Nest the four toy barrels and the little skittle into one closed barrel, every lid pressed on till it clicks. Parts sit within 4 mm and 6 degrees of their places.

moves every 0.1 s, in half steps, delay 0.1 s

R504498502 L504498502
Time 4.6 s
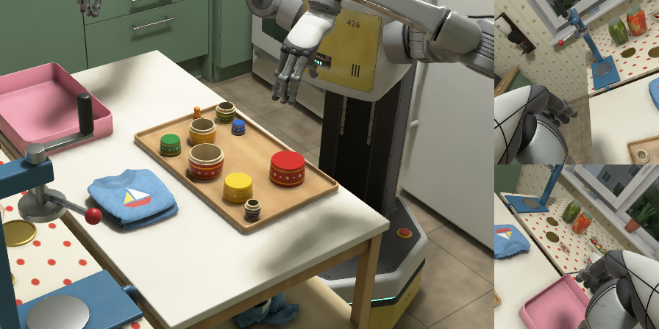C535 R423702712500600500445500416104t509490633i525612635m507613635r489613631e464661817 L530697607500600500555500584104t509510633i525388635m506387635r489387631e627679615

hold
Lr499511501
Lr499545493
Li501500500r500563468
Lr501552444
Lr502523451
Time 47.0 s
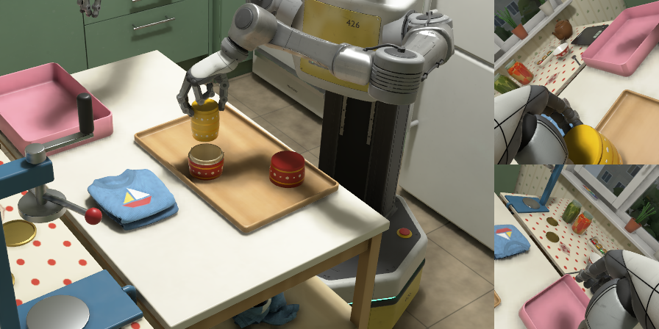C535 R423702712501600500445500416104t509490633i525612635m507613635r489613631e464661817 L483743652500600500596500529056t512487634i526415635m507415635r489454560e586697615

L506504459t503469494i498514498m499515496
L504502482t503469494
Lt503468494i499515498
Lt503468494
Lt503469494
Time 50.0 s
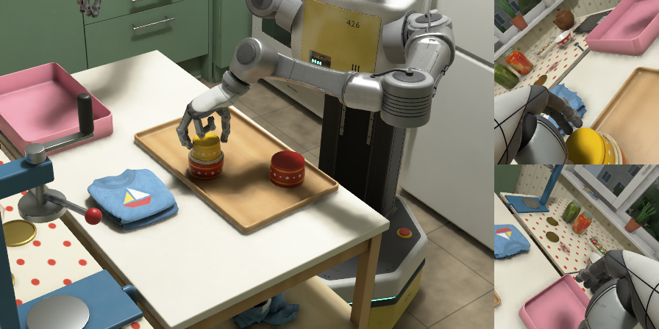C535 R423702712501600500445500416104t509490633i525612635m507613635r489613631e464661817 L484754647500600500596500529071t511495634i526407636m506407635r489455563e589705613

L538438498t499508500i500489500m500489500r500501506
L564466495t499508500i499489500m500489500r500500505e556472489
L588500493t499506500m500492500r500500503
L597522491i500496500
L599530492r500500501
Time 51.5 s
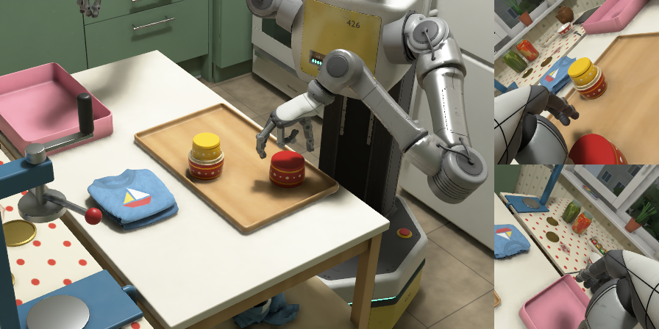C535 R423702712501600500445500416104t509490633i525612635m507613635r489613631e464662817 L532760642499600501596500529098t509506634i526392636m506392635r489456571e619764618

L506504501499498497500
hold
Lt500499500m500501500
L500510500t501496500i500504500m500504500e513494495
L500524500t501493500i500507500m500508500e528490493
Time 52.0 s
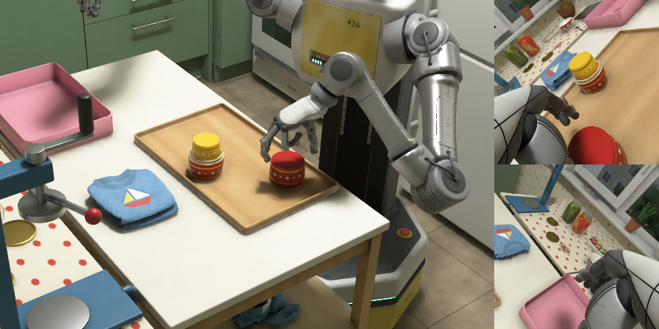C535 R423702712501600500445500416104t509490633i525612635m507613635r489613631e464661817 L532761642500600500596500529095t510504634i526393636m506393635r489456571e618767620

L503532499t502491500i500509500m500510500e529498498
L504532500500500500500t502490500i500510500m500511500e521512508
L502524501t502490500i500510500m500510500
L502514501t501495500i500503500m501505500
L502508501t500488500i499502500m500504499r500500499
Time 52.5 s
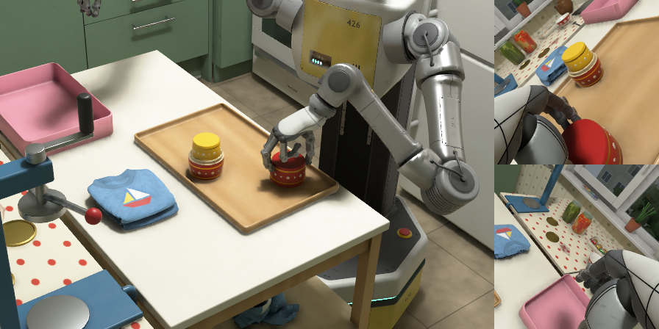C535 R423702712500600500445500416104t509490633i525612635m507613635r489613631e464662817 L532768642500600500596500529074t511495634i526404636m507405635r489456571e622768621

Lt502473498i499509500m500511498r500500497
Lt503459494i498518500m500518497
L502502501t503459493r500500497
Lt503458493i498520499m500521497r500500497
Lt503458492r500500497
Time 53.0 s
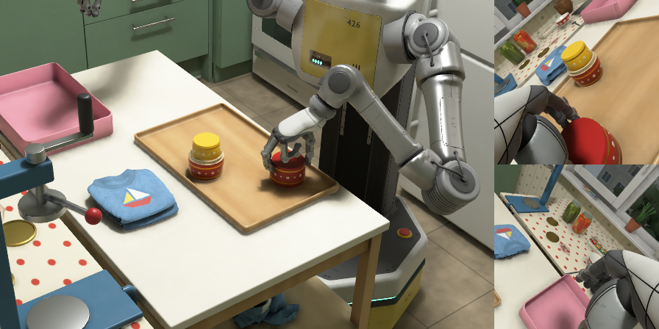C535 R423702712500600500445500416104t509490633i525612635m507613635r489613631e464662817 L532768642500600500596500529071t512493634i526404636m506406635r489456567e623769621

Lt503459492r500500497
L502502501t503459493m500520497r500499497
L499488502t503461493i498519499m500519497r500499497
L495468502t502464494i498517499m500518497r500499497e487466481
L471446504t502466495i498516499m500516497e468432465
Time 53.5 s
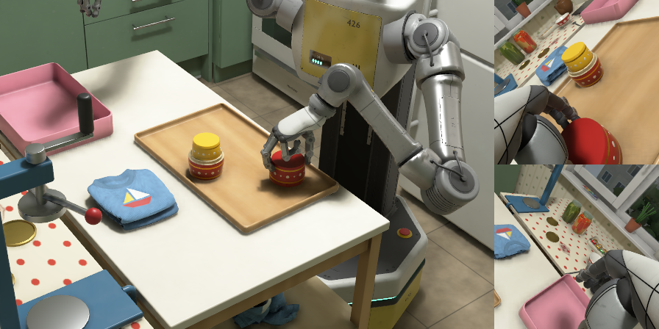C535 R423702712501600500445500416104t509490633i525612635m507613635r489613631e464662817 L532765642501600500596499529071t512493634i526404636m506406635r489455562e621766619

L448430507t502469496i498515499r500499498e437422466
L428426508t501470497i498514500m500515498e424410469
L416432509t501471497m500514498r500499499e420412478
L412436509t501472497i499513500e410430493
L410436508t502466495i499516499m501517497
